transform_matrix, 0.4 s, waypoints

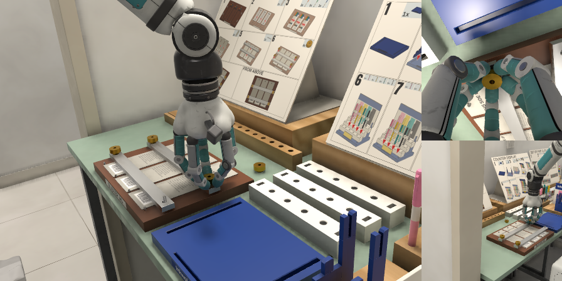R 512 -251 49, -1 -1 -100, -27 96 -1, 19, tips 0 -17 147, 17 -6 147, 11 14 146, -10 14 147, -17 -5 147. Base. Camera 205 -822 392, 45 81 -39, 85 -52 -9
matrix: -0.963 -0.270 -0.007 0.512 -0.270 0.963 -0.009 -0.251 0.009 -0.006 -1.000 0.049; gripper: 0.019; thumb: 0.000 -0.017 0.147; index: 0.017 -0.006 0.147; middle: 0.011 0.014 0.146; ring: -0.010 0.014 0.147; little: -0.017 -0.005 0.147
base: 0.000 0.000 0.000

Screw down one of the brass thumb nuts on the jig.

matrix: -0.841 0.540 -0.013 0.512 0.540 0.841 0.000 -0.251 0.010 -0.007 -1.000 0.048; gripper: 0.003; thumb: 0.000 -0.009 0.142; index: 0.005 -0.001 0.139; middle: 0.003 0.005 0.140; ring: -0.002 0.003 0.140; little: -0.004 -0.001 0.139
